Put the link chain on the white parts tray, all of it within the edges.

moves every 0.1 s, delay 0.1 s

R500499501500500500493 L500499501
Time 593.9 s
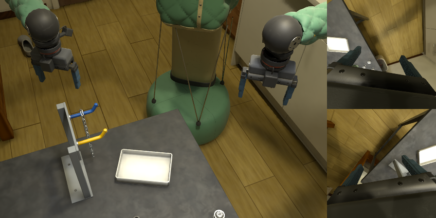C550 R416697446500600500597500476110e357658557 L567681415500600500597500477110e666642492

R501497499499499500500
R504494496497497500475 L500498501
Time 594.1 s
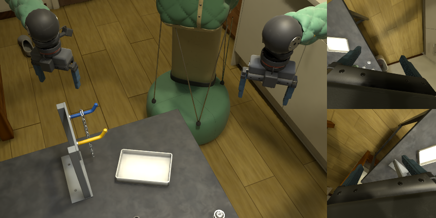C550 R416697446500600500597500476110e357658557 L567681415500600500597500477110e666642492

R508489491495494500500
R512484486492490499478
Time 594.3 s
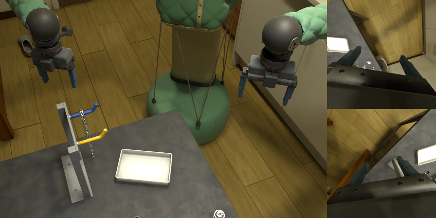C550 R417696444500600498598499479085e357658557 L567681415500600500597500477110e666642492

R515481482490488499500
R517480481489487499479
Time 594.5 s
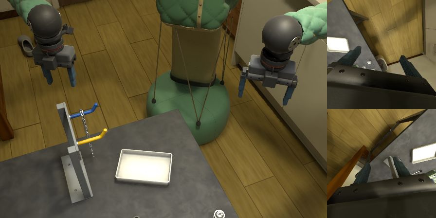C550 R420692441501600491599497487065e358657555 L567681415500600500597500477110e666642492

R518480480489486499500
R518480479489486499488
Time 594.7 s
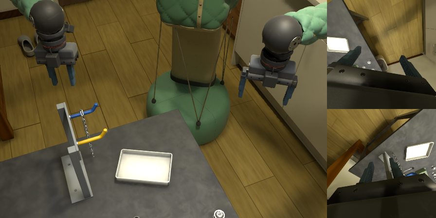C550 R424689436503599484600496497044e359657554 L567681415500600500597500477110e666642492

R518481478488486499500
R518483477488486499500
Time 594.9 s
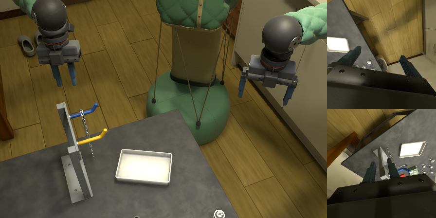C550 R427685432506597477600496507032e361656552 L567681415500600500597500477110e666642492

R518488477488486498500
R517496477489487499500e509507485
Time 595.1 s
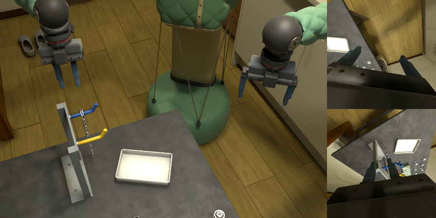C550 R431682427510595470598496518032e362657550 L567681415500600500597500477110e666642492

R512502481491490499500
R507505489494493499500
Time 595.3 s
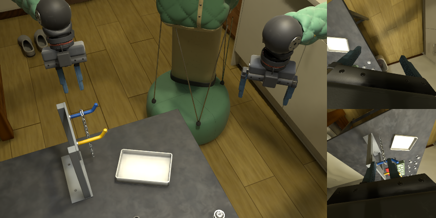C550 R435682421513592464596497528032e363658548 L567681415500600500597500477110e666642492

R503505497
hold
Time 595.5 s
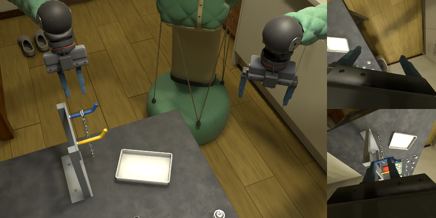C550 R436683419516591462595497532032e363659547 L567681415500600500597500477110e666642492

R500499501499500500500
hold
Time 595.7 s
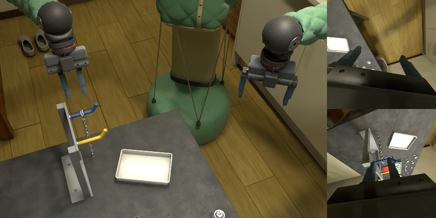C550 R436684419516591461595497532032e363660547 L567681415500600500597500477110e666642492

hold
R499501500
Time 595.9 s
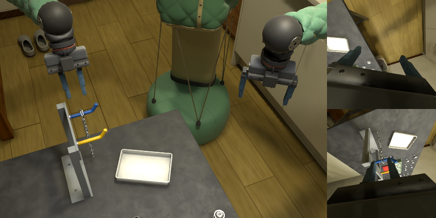C550 R436684419516591461595497532032e363660547 L567681415500600500597500477110e666642492

R500505499
R502512496
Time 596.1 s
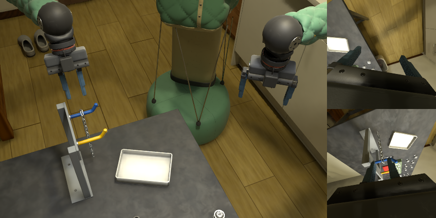C550 R436684419516591461595497532032e363660547 L567681415500600500597500477110e666642492

R503519492
R504523490
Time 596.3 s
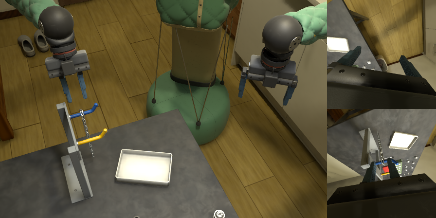C550 R437687418516591461595497532032e364661546 L567681415500600500597500477110e666642492

R505524490
R504520492
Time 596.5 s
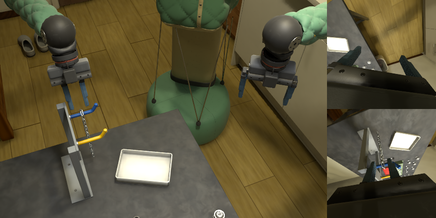C550 R438693415516591461595497532032e364663545 L567681415500600500597500477110e666642492

R502514495 L500498502
R500506498
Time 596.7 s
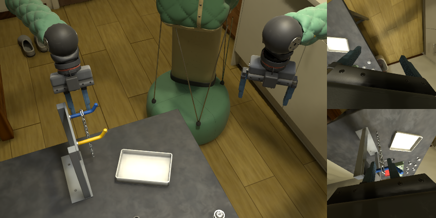C550 R439697413516591461595497532032e365665543 L567681415500600500597500477110e666642492

R500501500
hold
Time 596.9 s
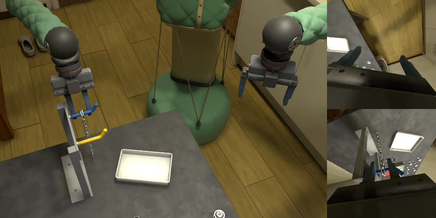C550 R439698413516591461595497532032e366666543 L567681415500600500597500477110e667642492

R500499501500499499468
hold
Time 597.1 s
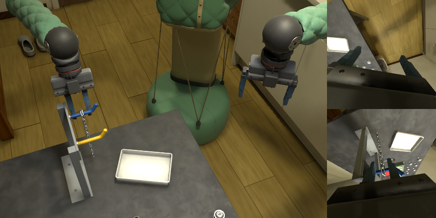C550 R439698413516591461595497532032e366666543 L567681415500600500597500477110e667642492

R499499501500500500500
R500498502
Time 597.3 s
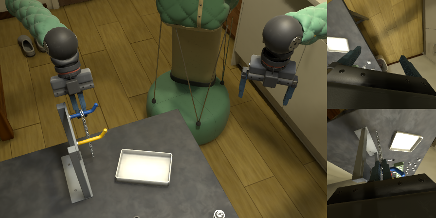C550 R439698413517591461595497533007e366667543 L567681415500600500597500477110e667642492

hold
hold
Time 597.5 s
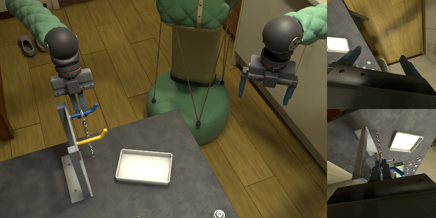C550 R439698413516591461595497532007e366666543 L567681415500600500597500477110e667642492

hold
hold
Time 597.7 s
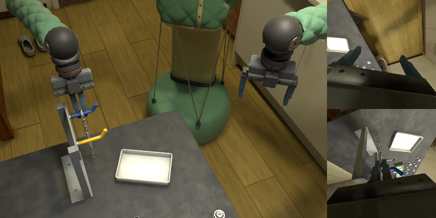C550 R439698413516591461595497532007e366666543 L567681415500600500597500477110e667642492

hold
R499497502
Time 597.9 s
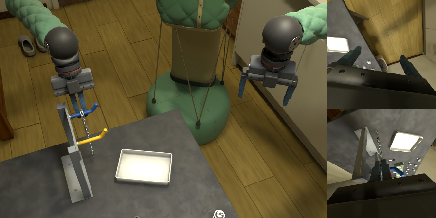C550 R439698413516591461595497532007e366666543 L567681415500600500597500477110e667642492

hold
R499497502
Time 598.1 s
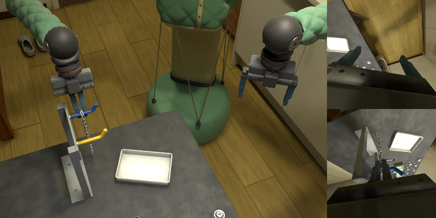C550 R439698413516591461595497532007e366666543 L567681415500600500597500477110e667642492

hold
hold
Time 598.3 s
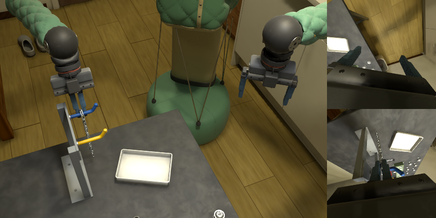C550 R439698413516591461595497532007e366666543 L567681415500600500597500477110e667642492

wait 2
R500497503
R499494504
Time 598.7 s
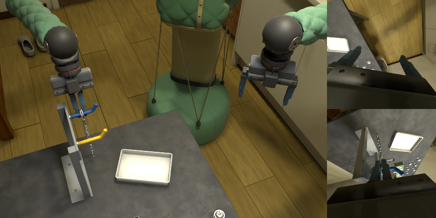C550 R439698413516591461595497532007e366666543 L567681415500600500597500477110e667642492

R498488505
R498482506
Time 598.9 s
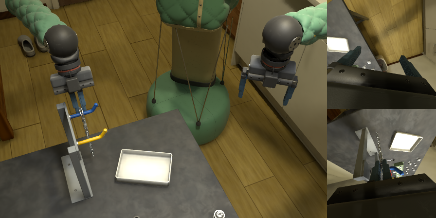C550 R438697414516591461595497532007e365666543 L567681415500600500597500477110e667642492

R500474508e503490498
R503468508
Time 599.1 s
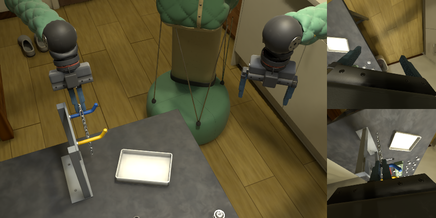C550 R438693415516591461595497532007e365665544 L567681415500600500597500477110e667642492

R513467506
R523470505
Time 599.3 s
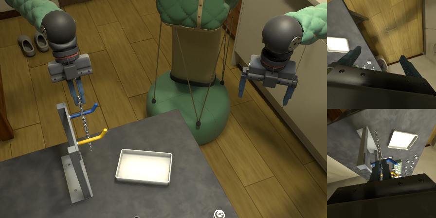C550 R439686416516591461595497532007e365661544 L567681415500600500597500477110e667642492

R532479506
R539488506 L500499501
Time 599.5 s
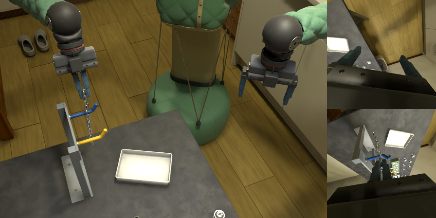C550 R445681417516591461595497532007e367658543 L567681415500600500597500477110e667642492

R541496501
R539499492e524496474
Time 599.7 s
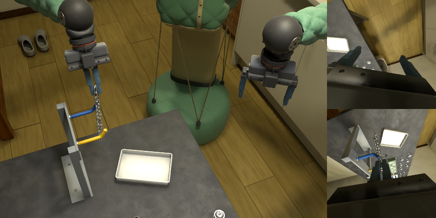C550 R453679418516591461595497532007e370657540 L567681415500600500597500477110e666642492

R535501482
R532501476
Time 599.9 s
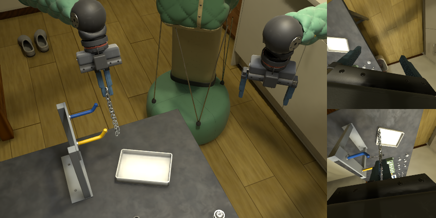C550 R461680416516591461595497532007e374655536 L567681415500600500597500477110e667642492

R526503475
R522504477
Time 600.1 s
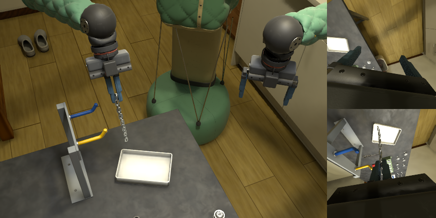C550 R468680410516591461595497532007e379654530 L567681415500600500597500477110e666642492

R516505482
R512505487
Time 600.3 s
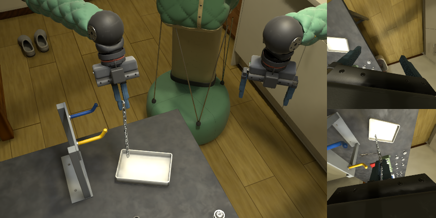C550 R472682405516591461595497532007e385655525 L567681415500600500597500477110e666642492

R507504492 L498498502
R505502496
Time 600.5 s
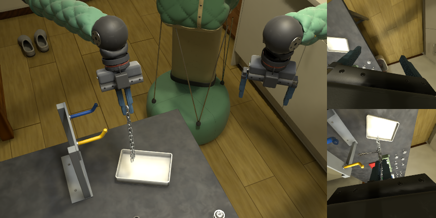C550 R475683402516591461595497532007e388655523 L567681415500600500597500477110e667642492

hold
R500499501
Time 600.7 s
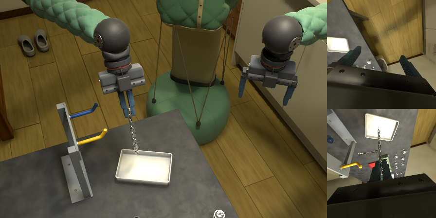C550 R476684401516591461595497532007e389656521 L567681415500600500597500477110e666642492

hold
L500498501
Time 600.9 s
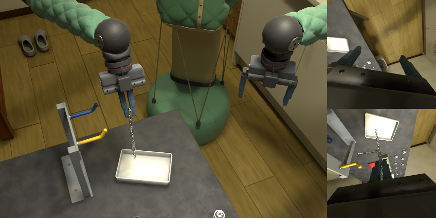C550 R476684401516591461595497532007e389656521 L567681415500600500597500477110e666642492

hold
hold
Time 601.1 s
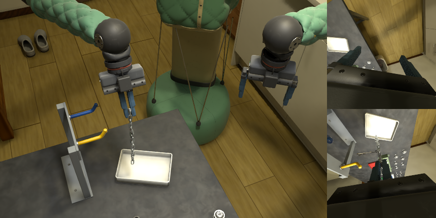C550 R476684401516591461595497532007e389656521 L567681415500600500597500477110e666642492

L499498502
hold
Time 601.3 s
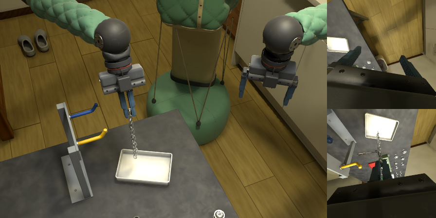C550 R476684401516591461595497532007e389656521 L567681415500600500597500477110e666642492

hold
hold
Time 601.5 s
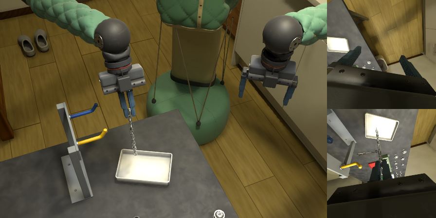C550 R476684401516591461595497532007e389656521 L567681415500600500597500477110e666642492

hold
hold
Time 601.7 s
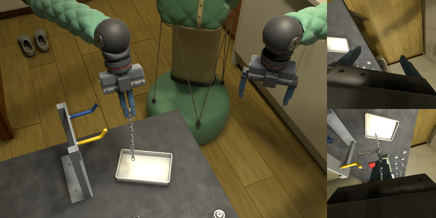C550 R476684401516591461595497532007e389656521 L567681415500600500597500477110e666642492

hold
hold
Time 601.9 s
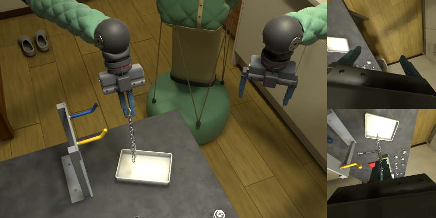C550 R476684401516591461595497532007e389656521 L567681415500600500597500477110e666642492

R500501501
R500505501
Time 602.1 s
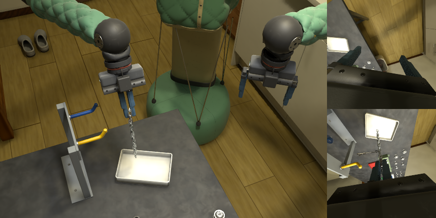C550 R476684401516591461595497532007e389656521 L567681415500600500597500477110e666642492

R499513501
R499519501
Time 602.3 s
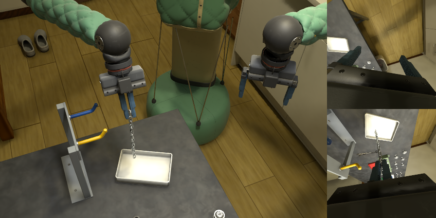C550 R476686401516591461595497532007e389656521 L567681415500600500597500477110e667642492

R501527501
R504533501
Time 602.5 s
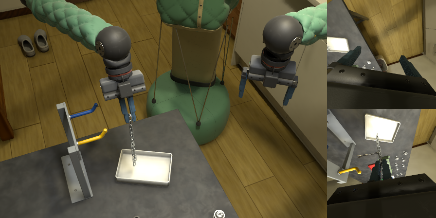C550 R476691401516591461595497532007e389658521 L567681415500600500597500477110e666642492

R505536501499501500500
R506536501
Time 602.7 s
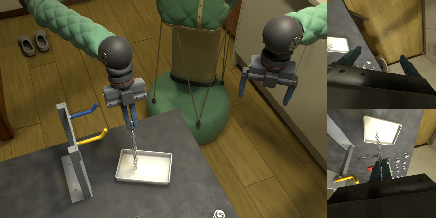C550 R477698401516591461595497532007e388662521 L567681415500600500597500477110e666642492

R507537501
R509536500
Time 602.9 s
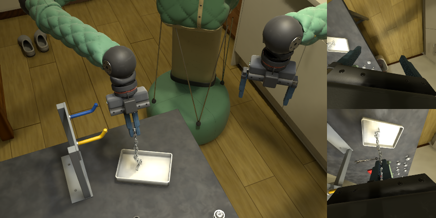C550 R478707401516590460595497531007e388666520 L567681415500600500597500477110e667642492

R509536500e509519491
R510535500
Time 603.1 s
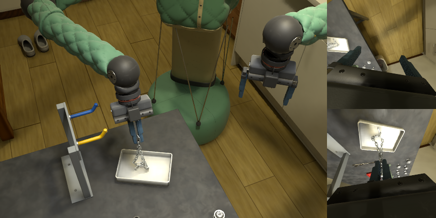C550 R480715401516590460595497531007e389670519 L567681415500600500597500477110e667642492

R510535501
R511537501
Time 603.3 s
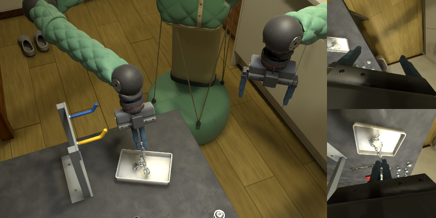C550 R482722401516590460595497531007e390672518 L567681415500600500597500477110e667641492

R511535500
R511533499
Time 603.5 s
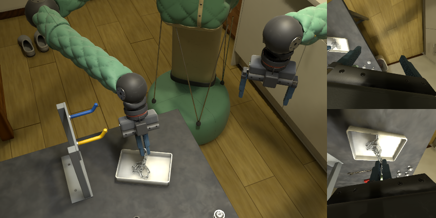C550 R485730400516590460595497531007e391676517 L567681415500600500597500477110e667641492

R509529500
R507521500
